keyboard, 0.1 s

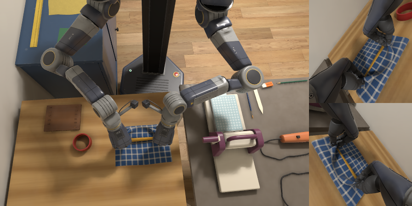R -94 896 166, -7 99 13, 46 15 -87, 0, tips 15 38 125, 24 47 125, 4 47 125, -12 47 122, -28 49 109. L 58 897 176, 5 99 14, 33 -15 93, 0, tips 13 -39 125, 19 -51 126, 4 -48 126, -12 -47 122, -27 -48 110. Base. Camera 939, 4 94 35, 100 -4 0

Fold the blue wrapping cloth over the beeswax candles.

R> f1 s1
